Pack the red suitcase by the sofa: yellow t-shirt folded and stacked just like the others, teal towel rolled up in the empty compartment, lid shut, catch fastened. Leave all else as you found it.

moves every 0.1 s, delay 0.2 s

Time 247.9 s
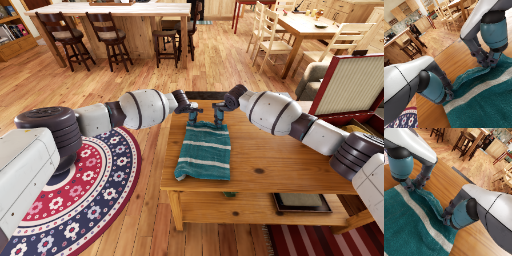C545 R542659425499599486483514598000t522549654i531563655m507562654e616587315 L507661429506600500475502403003t522457655i530436655m506432655e414576328 E500545

Lt500490498i499504499m500502499
Lt502477493i499512495m500505496
Lt503465487i498520491m501509494
Lt504462484i498524489m501512494
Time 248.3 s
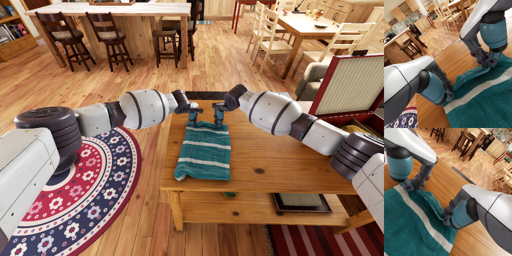C545 R542659425499599486483514598000t522549654i531563655m507562654e616587315 L507661429506600501475502403002t522458654i530438655m506435655e414576328 E500545

hold
Lt503463484
R500500500501500500500 L499502500i497523489m501511495
R500498500501499501500 L499500500m501511494
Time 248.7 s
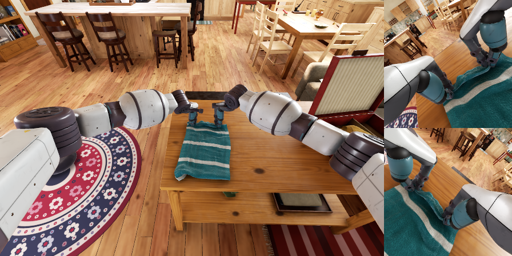C545 R542659425499599486483514598000t522549654i531563655m507562654e616587315 L507661429506600500475502403000t522456654i531439654m506437654e414576328 E500545

R500496500502499501500 L499497499498499500500t504462483i497524488
R501494501503499502500 L498494499
R500493500504499502500 L498490498497498500500
R500491499505499503500 L498488498497498501500
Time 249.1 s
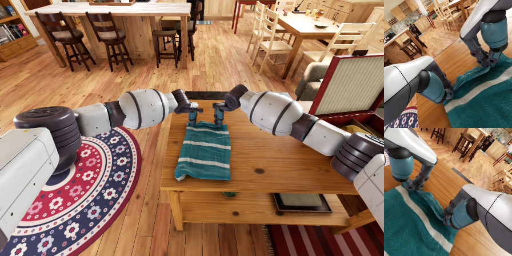C545 R542658425498599488482512598000t522549654i531563655m507562654e617587314 L507660428506600499476500403000t522455654i531438655m507438654e414575328 E500545

R500490499505498502500 L500486498497498500500
R502491499504499502500 L500487498
R500491500503499501500e507495498 L500488498e497491502
R499490500 L500487498500500501500
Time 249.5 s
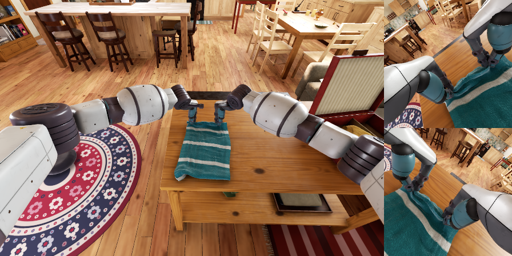C545 R542655425496600493480506598000t522549654i531563655m507562654e620587312 L506656428505600496478497402000t522455654i531438655m507438654e413574328 E500545

R499488500501500500500 L500487498501500501500
R500488500 L500487497501500500500
R501488500501500500500 L500487497
R500487500 L500487498501500500500
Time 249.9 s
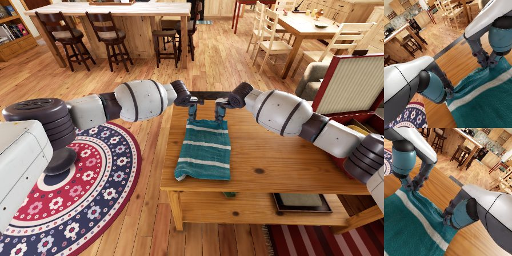C545 R542650425495600496480503598000t522549654i531563655m507562654e623585312 L506650427505600496479498402000t522455654i531438655m507438654e411570328 E500545

R500487499502500500500 L500488498501500500500
R500487499 L500488498501500500500
R501487499 L500487499501500500500
R499487500501500500500 L501488498501500500500
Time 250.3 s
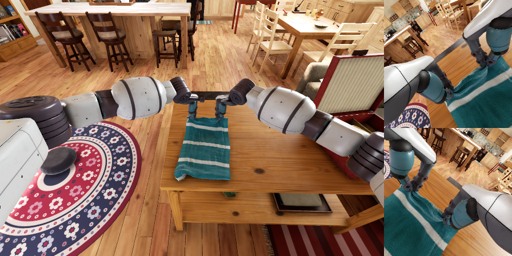C545 R542645425495600498480501598000t522549654i531563655m507562654e624583311 L506645426505600498479499402000t522455654i531438655m507438654e409568328 E500545

R499489500 L500490499501500500500e497492500
R500491500501500500500 L499491499
R501492500 L500492500
R501495499 L500496499500500500500
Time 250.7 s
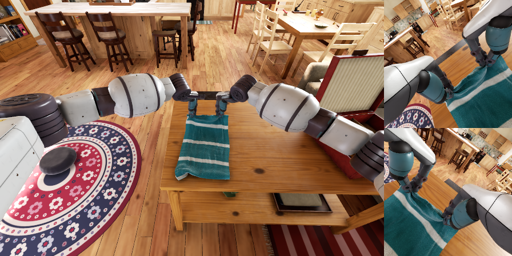C545 R542640425495600499480500598000t522549654i531563655m507562654e625582311 L506641425505600499479501402000t522455654i531438655m507438654e408565328 E500545

R500497500
L500499500
hold
hold
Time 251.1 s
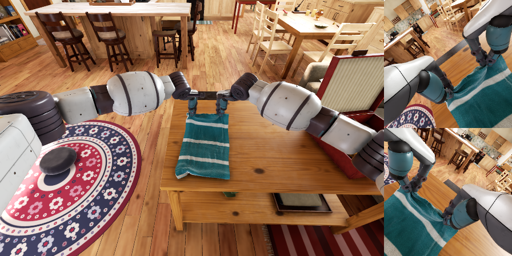C545 R542638425495600500480499598000t522549654i531563655m507562654e625582311 L506639425505600500479501402000t522455654i531438655m507438654e407565328 E500545

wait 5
R500496500 L500496500
R500492500 L500493500
R500486500 L500487500
R500483500 L499485500
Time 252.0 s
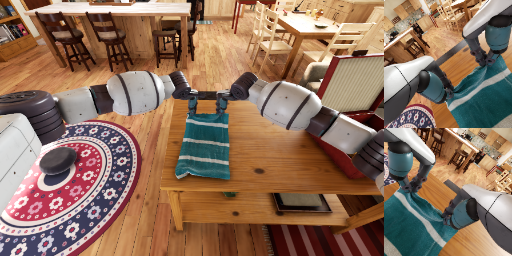C545 R542637425495600500480499598000t522549654i531563655m507562654e626581311 L506638425505600500479501402000t522455654i531438655m507438654e407565328 E500545

R500479501e503489503 L500481501
R500478502e503488504 L500480501
R500477503e502488504 L500478501
R500476504 L500478501
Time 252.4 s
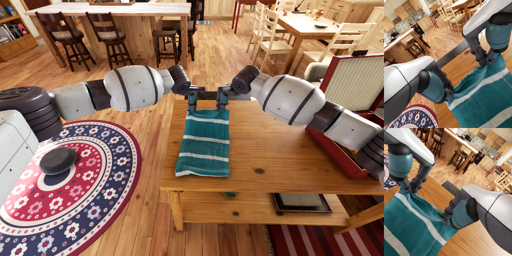C545 R542629425495600500480499598000t522549654i531563655m507562654e627577312 L506631425505600500479501402000t522455654i531438655m507438654e406562329 E500545

R500476504 L500477502e499486502
R500477504 L500479502e500487502
R500478504 L500478503e500488502
R500476504 L501478503e500489501
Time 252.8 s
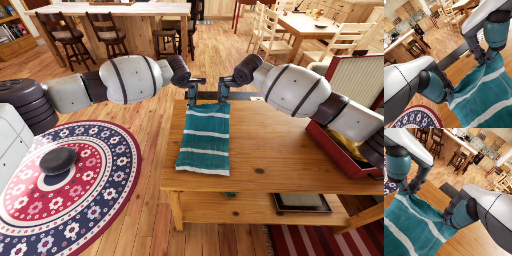C545 R542619427495600500480499598000t522549654i531563655m507562654e626573314 L506622426505600500479501402000t522455654i531438655m507438654e405557329 E500545

R500477504 L501478503501500500500e500489501
R501476505501500500500 L500478503e499489501
R500478506 L499479503501500500500e499490501
R500478506502500500500 L500479505501500500500
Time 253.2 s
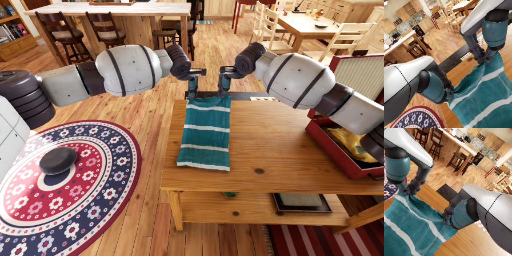C545 R542610428495600500480499598000t522549654i531563655m507562654e626569316 L506613427505600501479502402000t522455654i531438655m507438654e405552330 E500545

R500476508 L501477507
R500478508 L500479507501500500500
R500478509501500500500 L500479508
R500478509502500500500 L500479510502500500500
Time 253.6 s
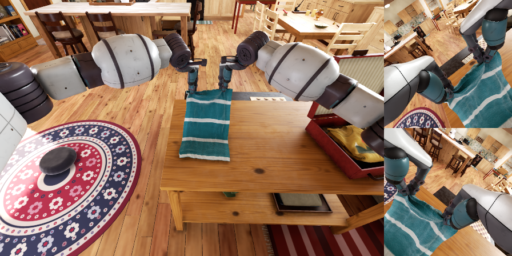C545 R542601431495600502480497598000t522549654i531563655m507562654e625565318 L506605430505600502479503402000t522455654i531438655m507438654e406549330 E500545

R500479509502500500500 L500479511
R500479510502500500500 L500480511502500500500e505488503
R500479510 L500479511
R500479511502500500500e495487506 L500479511502500500500
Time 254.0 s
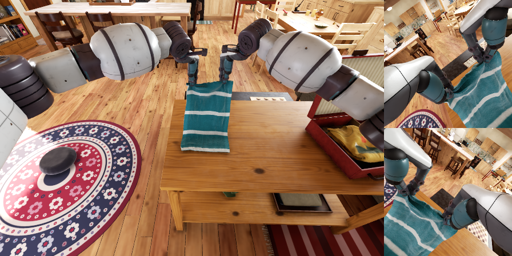C545 R542594435495600504479495598000t522549654i531563655m507562654e623563319 L506597433505600503479504402000t522455654i531438655m507438654e407546331 E500545

R500479511 L500480512
R500479511 L500480512
R500481511501500500500 L501480512501500500500
R501480512502500500500 L500480513502500500500
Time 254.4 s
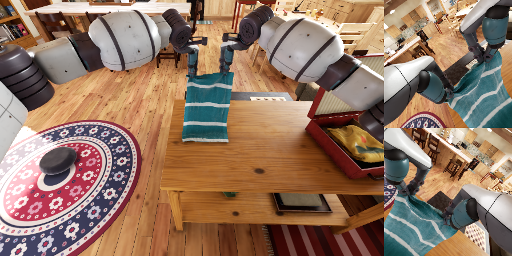C545 R542584439495600505479494598000t522549654i531563655m507561654e620557323 L506588439505600505479506403000t522455654i531438655m507438654e411541333 E500545

R500480512502500500500 L500480513503500500500
R500480512502501500500 L500481512
R499480513502500500500 L500481513502500500500e509488503
R500481513503500500500 L500480513502500500500
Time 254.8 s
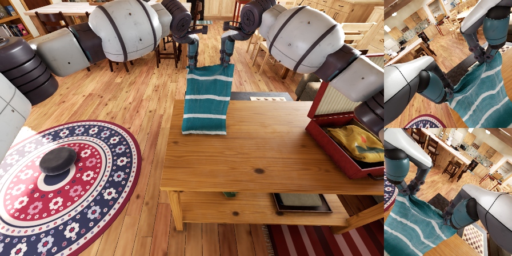C545 R542577444495600507479492597000t522549654i531563655m507561654e618555324 L506581443505600508479509403000t522455654i531438655m507438653e413539333 E500545

R501482513 L500480514502500500500
R500482513502500500500 L501483514502500500500
R500481514502500500500 L500483515502500500500
R500482515 L499482516502500500500
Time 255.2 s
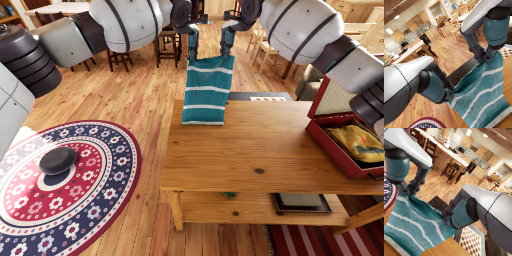C545 R542569450495599510479489597000t522549654i531563655m507561654e613550328 L506573449506599510478511403000t522455654i531438655m507438653e418534335 E500545

R500483515502500500500 L500483516502500500500
R500484516503500500500e490487506 L501484516502500500500
R501486517503501499500 L500486517503500500500
R501486517503501499500 L501486518503500500500
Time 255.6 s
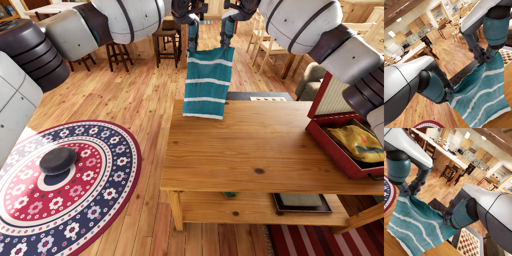C545 R542562456494599512479487597000t522549654i531563655m507561654e608546330 L506566456506599512478513403000t522455654i531438655m507438653e423532336 E500545

R500488516503500500500 L500488517503500500500
R501492515503500500500 L499491515503499500500
R500495512503500500500 L500495511503500500500
R500495508 L500496508
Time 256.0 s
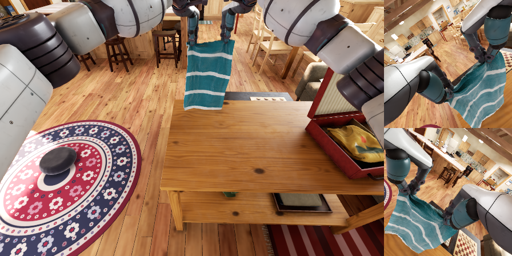C545 R542558462495599515479484597000t522549654i531563655m507561654e603542333 L506561463506599515479516404000t522455653i531438655m507438653e429530338 E500545

hold
R499498501501500500500
R500500500 L500499500
hold
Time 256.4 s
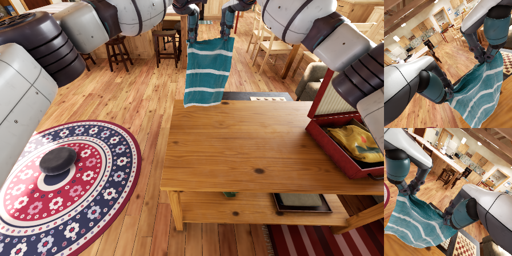C545 R542556465495598517479482596000t522549654i531563655m507561654e601542333 L506560465506598517478518404000t522455653i531438655m507438653e431530338 E500545

hold
hold
hold
hold
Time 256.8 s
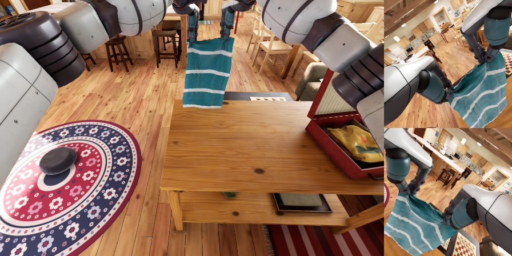C545 R542557465495598517479482596000t522549654i531563655m507561654e602542333 L506560465506598517478518404000t522455653i531438655m507438653e431530338 E500545

hold
hold
hold
hold
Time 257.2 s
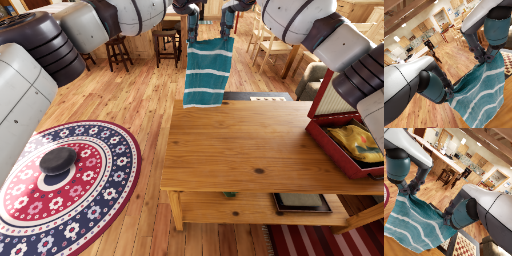C545 R542557465495598517479482596000t522549654i531563655m507561654e602542333 L506560465506598517478518404000t522455653i531438655m507438653e431530338 E500545

hold
hold
hold
hold
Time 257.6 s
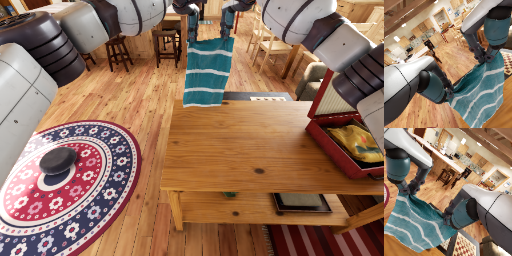C545 R542557465495598517479482596000t522549654i531563655m507561654e602542333 L506560465506598517478518404000t522455653i531438655m507438653e431530338 E500545

hold
hold
hold
hold
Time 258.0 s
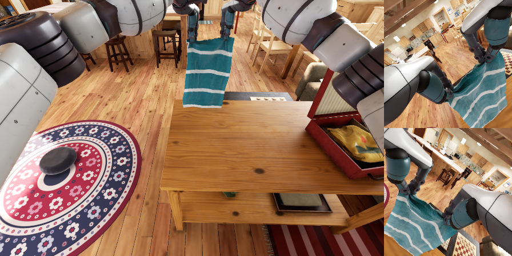C545 R542557465495598517479482596000t522549654i531563655m507561654e602542333 L506560465506598517478518404000t522455653i531438655m507438653e431530338 E500545

hold
hold
hold
hold
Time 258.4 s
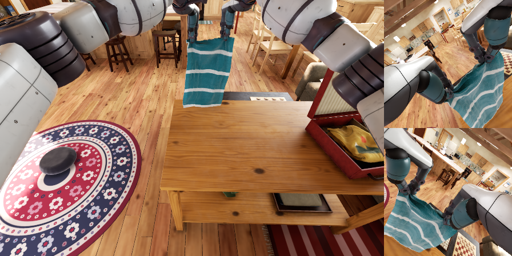C545 R542557465495598517479482596000t522549654i531563655m507561654e602542333 L506560465506598517478518404000t522455653i531438655m507438653e431530338 E500545

hold
hold
hold
hold
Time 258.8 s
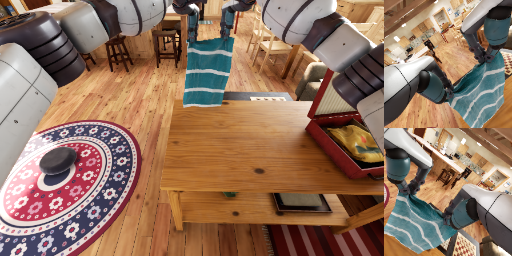C545 R542557465495598517479482596000t522549654i531563655m507561654e602542333 L506560465506598517478518404000t522455653i531438655m507438653e431530338 E500545

hold
hold
hold
hold
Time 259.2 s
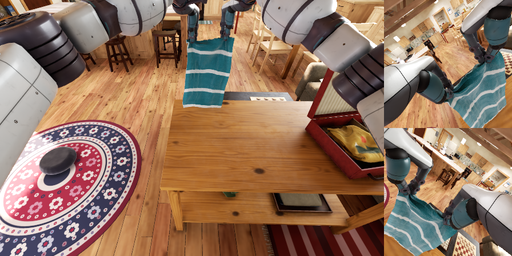C545 R542557465495598517479482596000t522549654i531563655m507561654e602542333 L506560465506598517478518404000t522455653i531438655m507438653e431530338 E500545

hold
hold
hold
hold
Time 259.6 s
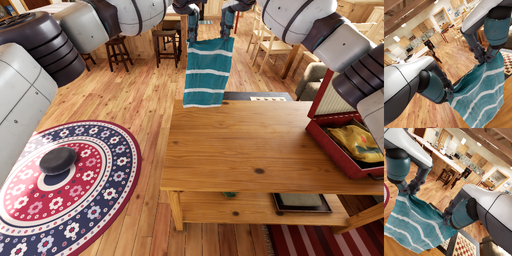C545 R542557465495598517479482596000t522549654i531563655m507561654e602542333 L506560465506598517478518404000t522455653i531438655m507438653e431530338 E500545

hold
hold
hold
hold
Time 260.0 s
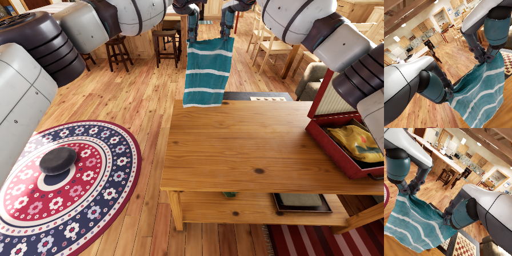C545 R542557465495598517479482596000t522549654i531563655m507561654e602542333 L506560465506598517478518404000t522455653i531438655m507438653e431530338 E500545

hold
hold
hold
hold
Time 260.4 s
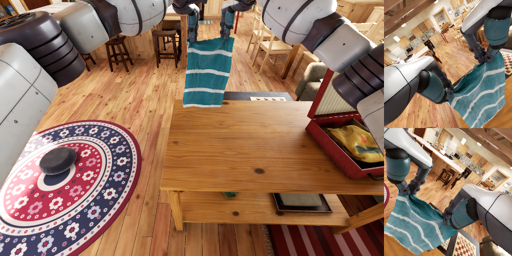C545 R542557465495598517479482596000t522549654i531563655m507561654e602542333 L506560465506598517478518404000t522455653i531438655m507438653e431530338 E500545

hold
hold
hold
hold
